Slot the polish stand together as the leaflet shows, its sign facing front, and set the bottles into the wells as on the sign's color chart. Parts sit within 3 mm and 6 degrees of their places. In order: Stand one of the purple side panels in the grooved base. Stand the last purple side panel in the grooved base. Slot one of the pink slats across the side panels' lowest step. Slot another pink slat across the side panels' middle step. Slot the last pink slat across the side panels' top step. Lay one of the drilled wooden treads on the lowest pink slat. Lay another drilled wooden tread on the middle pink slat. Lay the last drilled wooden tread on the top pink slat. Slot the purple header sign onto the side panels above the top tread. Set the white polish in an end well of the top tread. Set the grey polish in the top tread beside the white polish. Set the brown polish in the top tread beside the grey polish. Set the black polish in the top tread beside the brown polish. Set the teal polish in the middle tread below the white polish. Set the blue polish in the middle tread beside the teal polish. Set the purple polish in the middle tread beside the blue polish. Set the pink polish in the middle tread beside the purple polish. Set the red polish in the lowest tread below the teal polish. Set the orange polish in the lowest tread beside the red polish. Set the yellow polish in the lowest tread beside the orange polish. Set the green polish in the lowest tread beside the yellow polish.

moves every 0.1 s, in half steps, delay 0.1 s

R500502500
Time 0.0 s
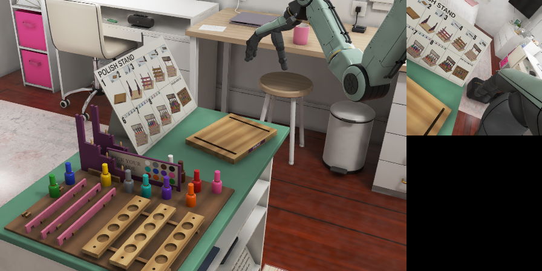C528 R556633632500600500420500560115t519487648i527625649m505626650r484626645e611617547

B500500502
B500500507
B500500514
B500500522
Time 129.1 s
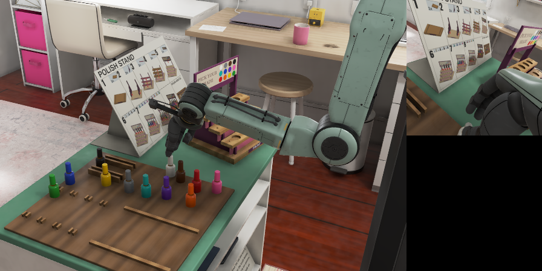C528 R481670549469595505515500599022t519536649i530576650m509577650r487548580e578626485

hold
R500502500500502500500
hold
R502502501
R502510501
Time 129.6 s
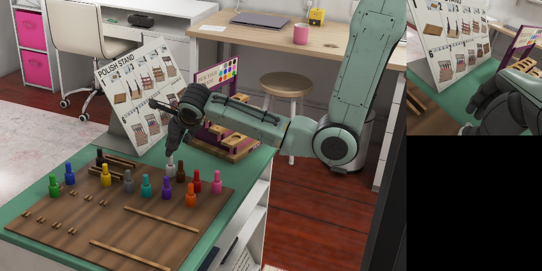C528 R481670549469595505516500599022t519536649i530576650m509577650r487548580e578626485

R500520500
R500530500
R500534500
R500532500
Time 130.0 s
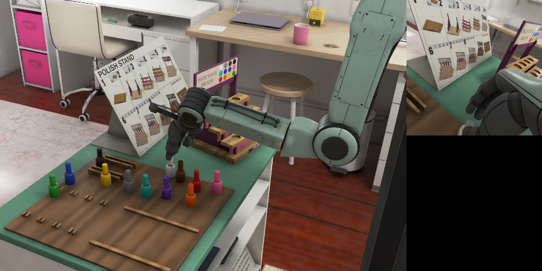C528 R481674549469595505516500599022t519536649i530576650m509577650r487548580e578626485

R500524500
R500514500
R500508500
hold
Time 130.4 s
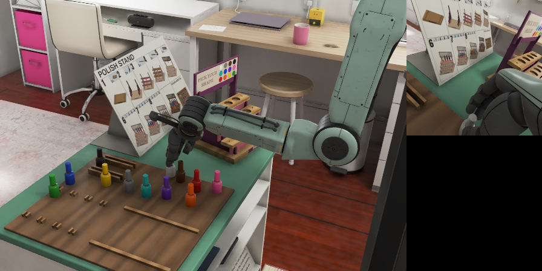C528 R481679549469595505516500599022t519536649i530576650m509577650r487548580e578626485

hold
Rt500504500i500495500m500496500
Rt500505500i500494500m500494500
Rt500505500i500493500
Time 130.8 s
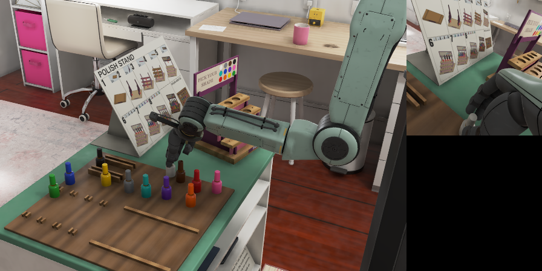C528 R481679549469595505516500599018t519537649i530574651m509575650r487548580e578626485

Rt500505500i500493500m499494500
Rt500505500i500493500m500494500
Rt500500499i500498499m500494500
Rt500503499i500496499m500498499
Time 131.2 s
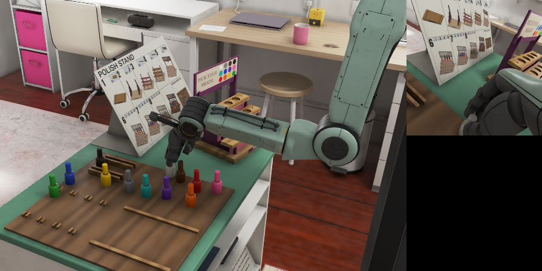C528 R481679549469595505516500599008t519541649i531568651m508568651r487548580e578626485

Rt501509497i499495498m499498498r500501498
Rt501512497i499494498m499498498r500500496
Rm500497498
R500496500m500496498r500500496
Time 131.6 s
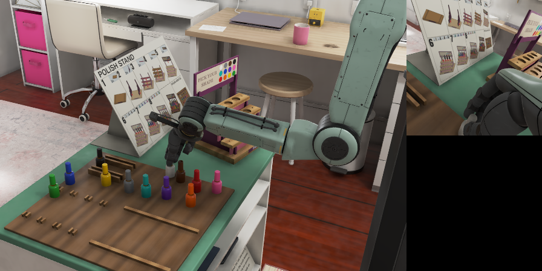C528 R481679549469595505516500599006t519542649i531567651m508568650r487548577e578626485

R500486500i499494498r500500497
R503478503r500500497
R507472511t502511497r500500497
R514466522499502497500i498493498m500495498r500501497
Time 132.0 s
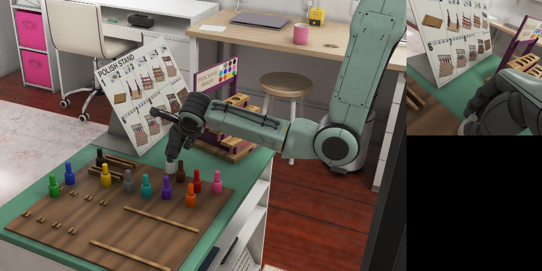C528 R481675550469595505516500599006t519542649i532567650m508568650r487548573e578626485

R520464533501506498500r500501497
R529460546501508498500t502511497r500501497
R537456557501508496500t502512496
R542450568502510494500t502513496i498492497m499494497r500501498
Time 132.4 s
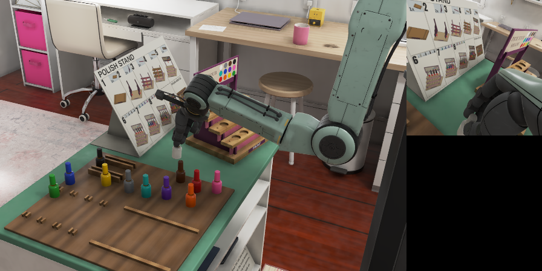C528 R488665560471596507521499598006t519542649i531567651m508568650r487550569e578626486

R543448572502512494500r499502499
R544448575501512496500
R546448573501512496500r500501499
R548452576502512494500
